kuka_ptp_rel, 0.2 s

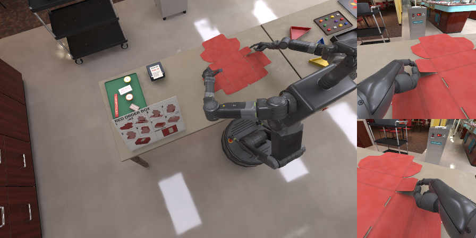R joints 45 48 -66 80 74 -26 34, 548 -211 26, 1 55 -83, 100 -1 0, 0, tips 33 78 95, 28 113 120, 5 40 64, -10 37 58, -22 38 55. L joints 54 52 -82 84 68 -18 50, 539 214 27, 3 -56 -83, -100 -5 -1, 0, tips 32 -78 94, 28 -111 120, 6 -40 64, -10 -38 59, -22 -38 54. Torso joints 351. Base. Camera -109 812 1309, 32 -14 -94, -46 -89 -3

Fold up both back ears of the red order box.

R: PTP_REL {A1 0.44, A2 0.19, A3 0.14, A4 1.18, A5 -1.59, A6 -0.81, A7 2.09}
L: PTP_REL {A1 0.14, A2 0.12, A3 0.65, A4 1.10, A5 -1.84, A6 -1.10, A7 1.98}
L: SET_index({index_x 0.8, index_y -1.3, index_z -0.1})
